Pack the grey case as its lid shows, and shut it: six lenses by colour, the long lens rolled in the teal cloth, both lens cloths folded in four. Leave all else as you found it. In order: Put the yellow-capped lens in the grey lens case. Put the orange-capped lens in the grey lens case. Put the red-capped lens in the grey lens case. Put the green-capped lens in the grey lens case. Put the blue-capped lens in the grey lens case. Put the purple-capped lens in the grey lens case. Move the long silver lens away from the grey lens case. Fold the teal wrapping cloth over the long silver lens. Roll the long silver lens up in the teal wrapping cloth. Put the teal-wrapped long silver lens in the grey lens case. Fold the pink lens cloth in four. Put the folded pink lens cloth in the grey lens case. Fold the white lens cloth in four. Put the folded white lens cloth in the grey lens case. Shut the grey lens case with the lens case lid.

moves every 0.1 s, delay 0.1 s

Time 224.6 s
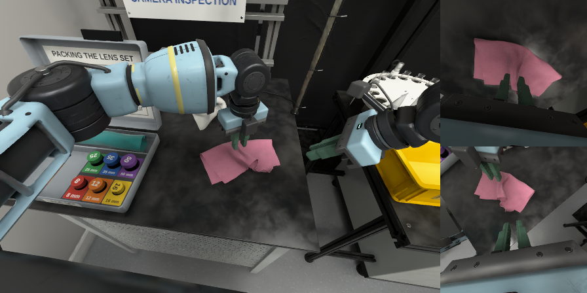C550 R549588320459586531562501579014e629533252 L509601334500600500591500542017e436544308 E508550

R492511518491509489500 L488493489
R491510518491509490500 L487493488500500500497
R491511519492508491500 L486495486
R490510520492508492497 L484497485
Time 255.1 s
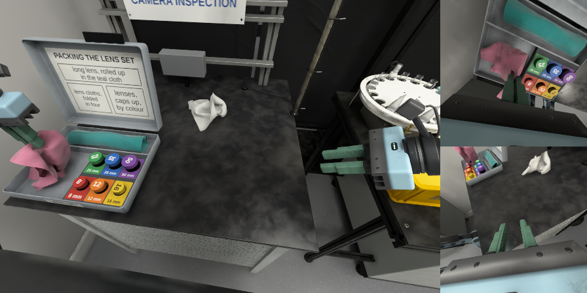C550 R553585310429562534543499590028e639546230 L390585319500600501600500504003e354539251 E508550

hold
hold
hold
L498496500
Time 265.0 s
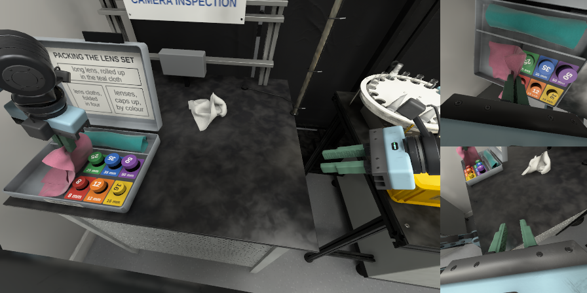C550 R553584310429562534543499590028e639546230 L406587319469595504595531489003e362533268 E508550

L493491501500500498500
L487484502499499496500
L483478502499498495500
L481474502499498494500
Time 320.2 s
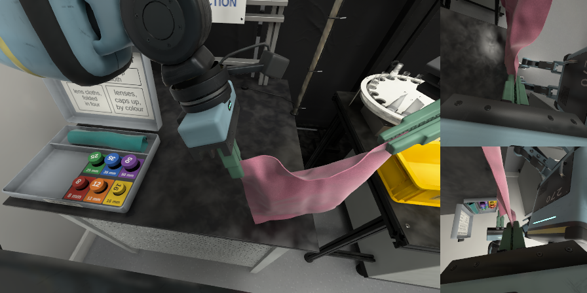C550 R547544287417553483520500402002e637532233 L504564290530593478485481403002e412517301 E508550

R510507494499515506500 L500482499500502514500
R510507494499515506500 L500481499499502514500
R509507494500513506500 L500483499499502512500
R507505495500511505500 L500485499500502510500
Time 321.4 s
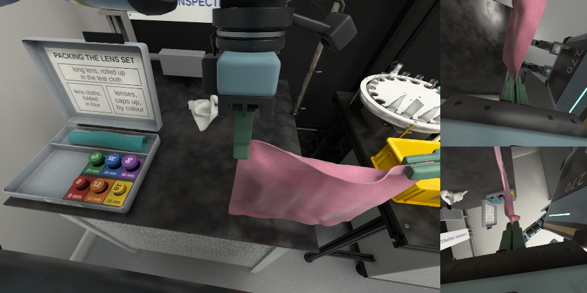C550 R554549283409541511487500401002e642540210 L504553289501597476488476404002e427506300 E508550

hold
hold
hold
hold
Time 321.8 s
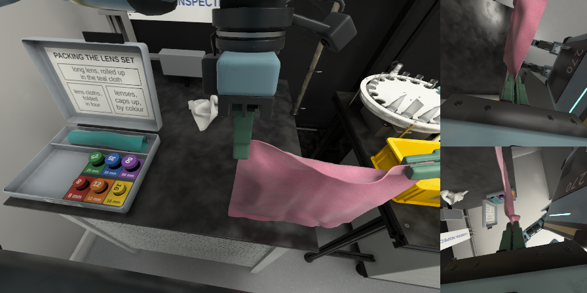C550 R554549283409541512487500401002e642540210 L504553289501597476488476404002e427506300 E508550

hold
hold
hold
hold
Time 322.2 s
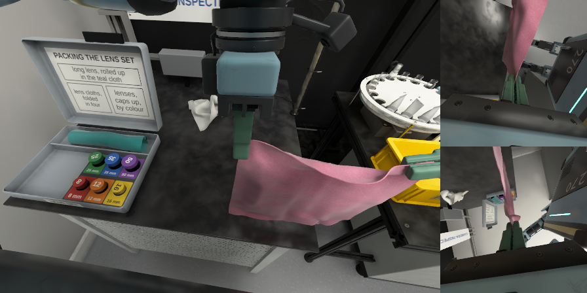C550 R554549283409541512487500401002e642540210 L504553289501597476488476404002e427506300 E508550

R500502502499500500500 L499502501
R500506504498501500500 L499506503500500501500
R500512506496502501500 L498512506
R500516508494503501500 L497516508500500501500
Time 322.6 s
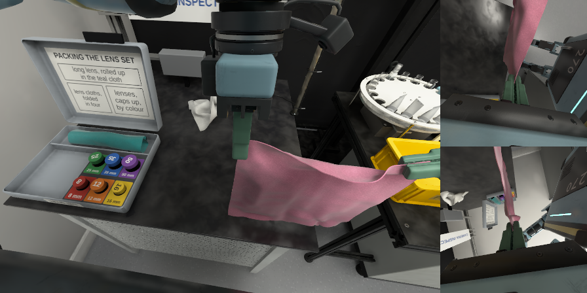C550 R554551284409541511487498401002e642541211 L504555290500597476488476404002e427508300 E508550

R500518511494503501500 L497517511501500501500
R501517514495503500500 L499516513
R502515516496502500500 L501515515501500501500
R502514517 L502515516e503505502
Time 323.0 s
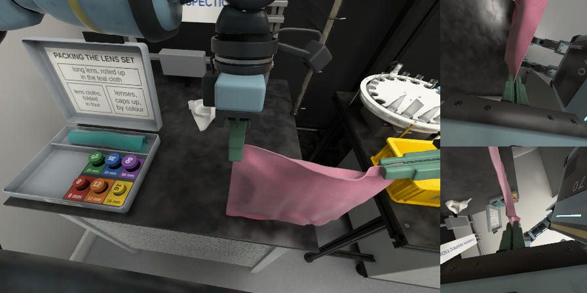C550 R554558289409541512483490402002e641541216 L503562295499597477488477403002e427512302 E508550

R502514517499501500500 L502515517501500500500
R502514517499501500500e499498514 L502514517502500499500
R502514517499501500500e498498515 L502514516
R503515517e498499514 L502514516502500500500
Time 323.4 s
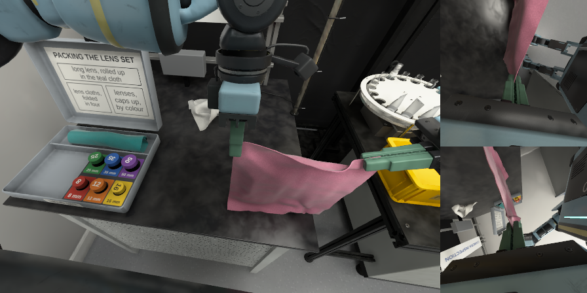C550 R555564296409541511482488402002e641541222 L504568302499598479488479403002e428515303 E508550

R503515516 L502516516
R502514516 L503515516501500500500
R502515516 L502515516502500499500
R502515516 L502515516
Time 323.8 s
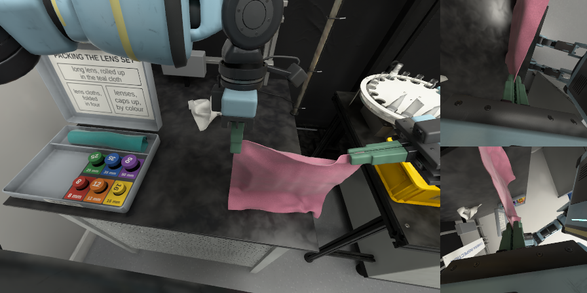C550 R556571303409541511482487402002e639541228 L505575309499598481487481403002e429519305 E508550

R502515516502500500500 L502515516504500500500
R502515516504499500500 L503516516505500500500
R503515516504498499500 L503515516506500499500
R503515516504498499500e495511515 L502516516506500499500
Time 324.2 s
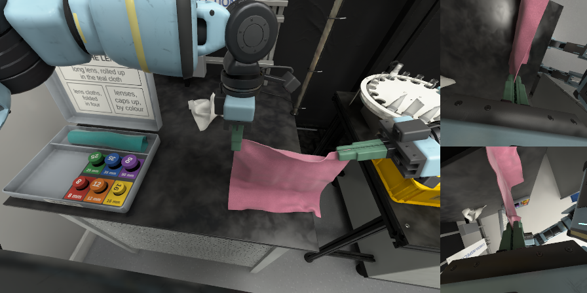C550 R557577310409540512483491402002e637544235 L506581316499599486487486402002e431522306 E508550

R502515516505498499500e495513514 L502516517507500499500
R502517515505499499500e495515512 L502516516507500499500e501501500
R502516512506498499500e496515508 L502515513507500498500
R501515508508497499500e496515507 L501515509508500498500
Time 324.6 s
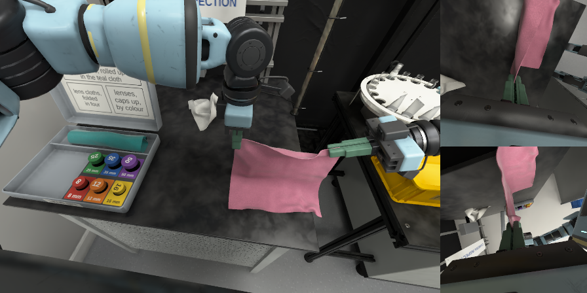C550 R557584317410541512486498401002e635550240 L507588323501600496487496401002e431523306 E508550

R500514503511495499500 L500514504509499499500
R500512499513494499500 L500512500510500499500
R500511495514494498500 L500510497511500498500
R499511493514494498500 L499510495510500498500
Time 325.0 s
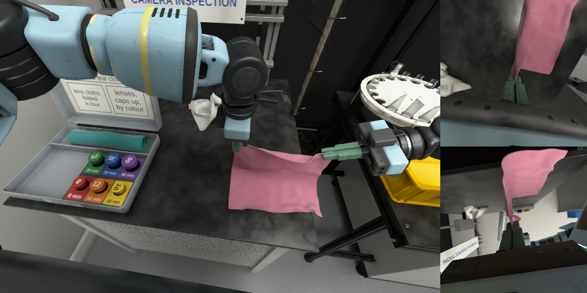C550 R558590317409540511494515401002e635554240 L507594324503599510487510401002e430523306 E508550

R498510490514494498500 L499509492510500499500
R498509489514494498500 L499509491510500499500
R499509487514494498500 L499508489509500499500
R498508485514494499500 L498507487508500499500
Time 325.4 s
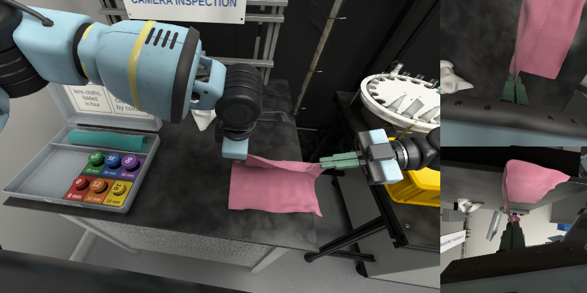C550 R557595313409541512504535406002e636556236 L506598321505597525487525404002e429522306 E508550

R498507485514494499500 L498507486509500498500
R498508485513494498500 L498507486509500499500
R498508486512494498500 L498506487508500499500e506496499
R499506488511495499500 L499505490507500499500e507496499
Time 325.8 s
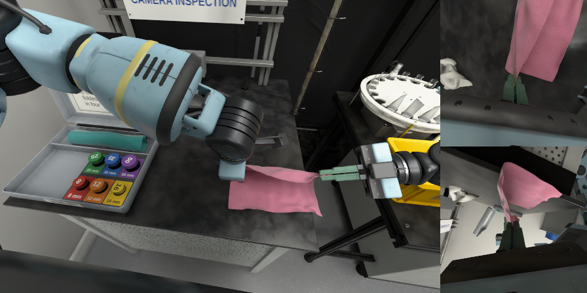C550 R556598307409541512513553416002e637557231 L506601315506593537488537408002e431521305 E508550

R499504491508497499500 L499504493505500500500
R499502495504498499500 L500502495503500500500
hold
R500501500501499500500
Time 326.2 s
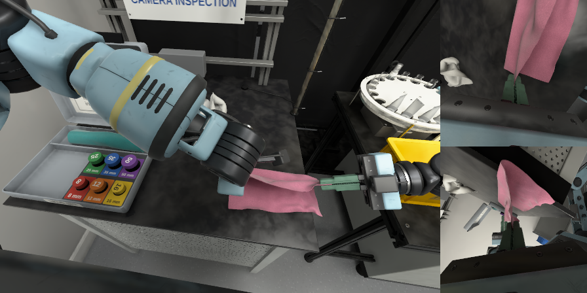C550 R556599303409541511518561422002e638557230 L505602312507590543488543411002e433520305 E508550

hold
R500500500
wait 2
R500502499501500500500 L499501499
R500504497503499500500 L499503497502499499500
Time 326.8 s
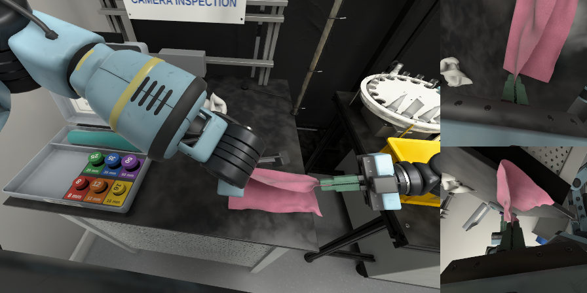C550 R556600303409541511518561423002e638558229 L505602312507590543488543411002e433520305 E508550

R500506494506497499500 L500506493503499499500
R500509492509495499500 L500508491504499499500
R499511491510494499500 L500509490505499498500
R499511491510494499500 L500509489505499498500
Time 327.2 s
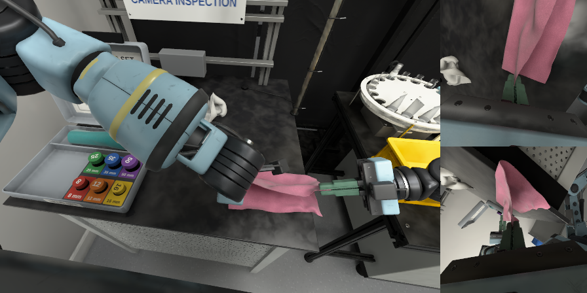C550 R556603300409540511522568431002e638559228 L505605309508588547490548413002e436522306 E508550

R499511491510494498500 L500509489505498498500
R500512491511494499500 L500510490505498499500
R500512491511494500500e500501498 L500511491505498499500
R500512492510495500500 L500511492505499498500
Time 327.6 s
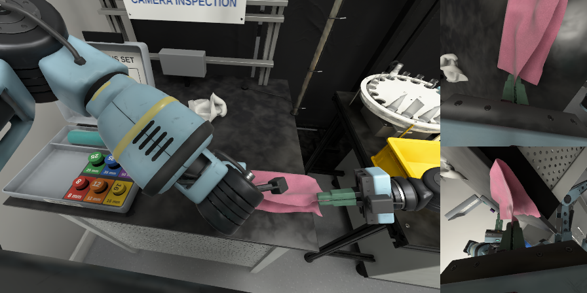C550 R556608297409540509529578445002e638560226 L505609304509584554493554416002e441526306 E508550

R500511493509496499500 L499510493504499498500
R499510494508496500500 L499509493503499499500
R500506496506497500500 L500506495503499499500
R500504497504498500500 L500504497
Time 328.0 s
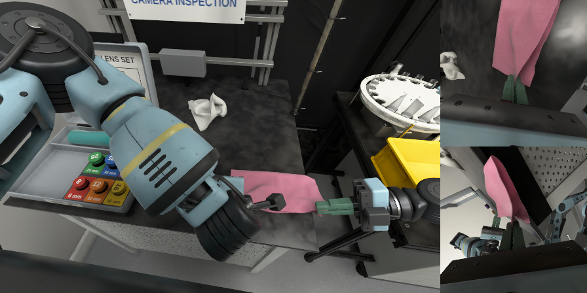C550 R555613294408539508532584457002e638561225 L505614301510581558496559419002e445530307 E508550

R500502499
hold
hold
hold
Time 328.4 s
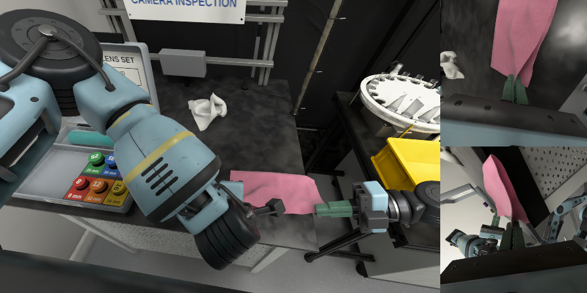C550 R555613293408539508533585460002e638562225 L505614301510580559497560420002e445530307 E508550

R500500500500500500510 L501500500500499500510
R500500500500500500507 L500500500500499500507
L500500500
L500499501500500500497e502496499
hold
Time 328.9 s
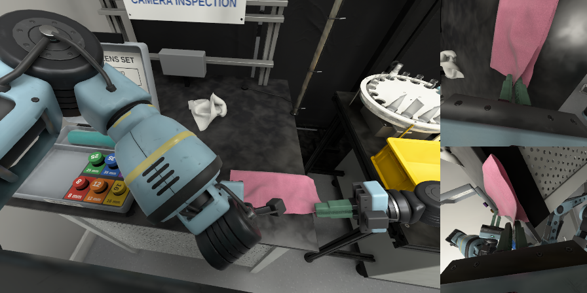C550 R555613293408539508533585460008e638562225 L505614301509580559497560420002e445530306 E508550

L500500500500500500506
hold
hold
R500500500500500500504 L500500500500500500507
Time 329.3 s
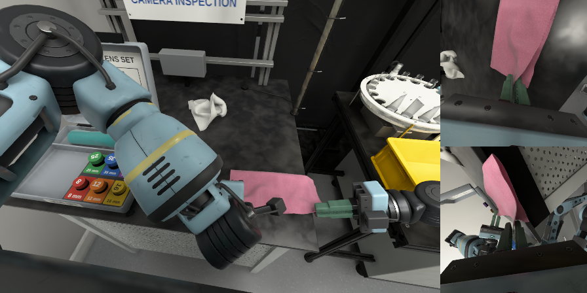C550 R555613293408539508533585460008e638562225 L505614301509580559497560420006e446530306 E508550

hold
hold
hold
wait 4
R503500499 L499498495
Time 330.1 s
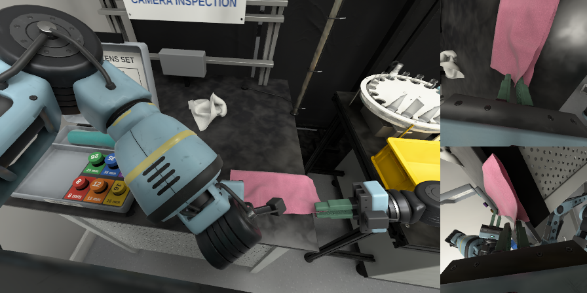C550 R555613293408539508533585460012e638562225 L505614301509580559497560420013e446530306 E508550

R508499499 L498495490
R515498498 L497487484499501500500
R520498497500499500503 L495480482498500500507
R520499498 L491475488495498500500
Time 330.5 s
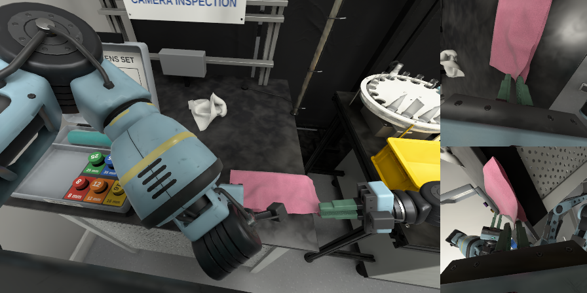C550 R560613292408539508533585459012e639560223 L504610296510581558497559419014e446527306 E508550

R516500500501500500504 L488473497492495499500
R510500503 L484476504490491497500
R506501503502500499505 L481482508490487496504e462489499
R504502504503500498500 L480486511490485495500e463493497
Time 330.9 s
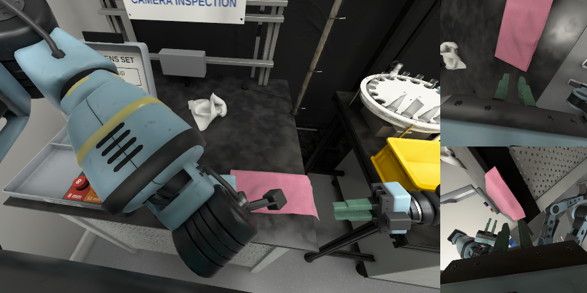C550 R566613293408539508533586461024e639559222 L498599295507587549507549413024e432521305 E508550

R503502504504501498504 L480487511490484495500
R502501505503501499500 L480487511491484496500
R503502504503500499504 L480486511491484496505
R503502504503500499500 L480486511490485495500
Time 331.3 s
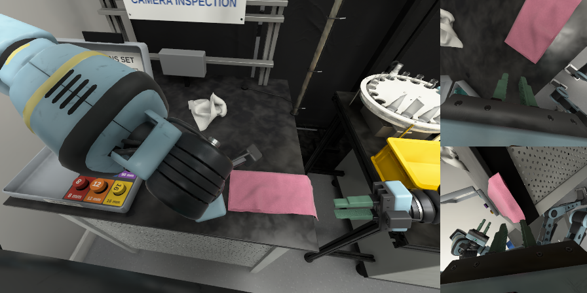C550 R568613295409541510535587465032e639560222 L489594300503593538531535412029e416520303 E508550

R502502505503501499504 L480487511491485495500
R501502505503501498500 L480488511492484496500
R500503505503501498503 L481489510492483496503
R500502505504501498500 L482492510493483497500
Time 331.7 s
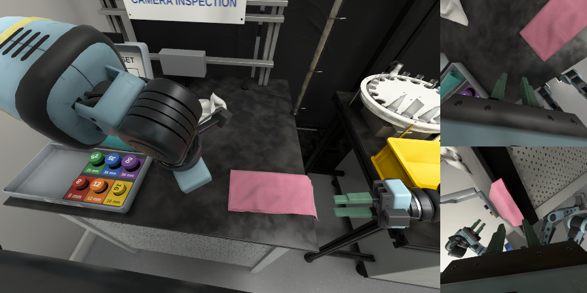C550 R568614297410542513537587468039e639560222 L481588304502597526554520418032e402521299 E508550

R500502504504500498504 L483494510494483498500e484497492
R500502504504500498500 L483495510495482499500e487497493
R499501504505501498503 L483494510495482499503
R499501504505501498500 L483495510495482499500
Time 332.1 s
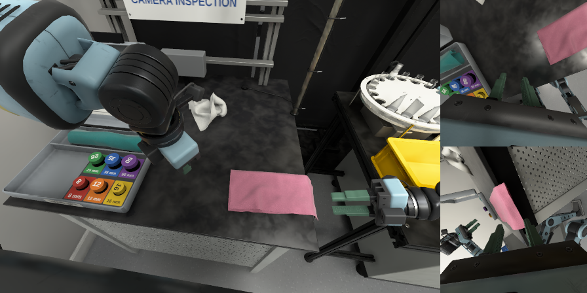C550 R568615299412544516539588474046e639560222 L473585308500599517574512434035e396520296 E508550

R499501504505501498503 L483495509495482499500
R498502505504500498500 L484495509495482498500
R498502505504500498503 L484494510495482498503
R498501505505501498500 L483494510495482499500
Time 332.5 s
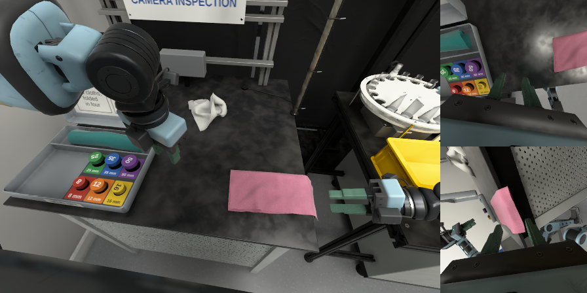C550 R567616301413545520542589480052e639561223 L466583312499600509589505456038e390522293 E508550

R498501504505501498500 L483495510496483499500
R499502503504500498500 L485495508496484499500e491498493
R499502503503500498503 L488496507496486499500
R499501503 L492497505497490499500
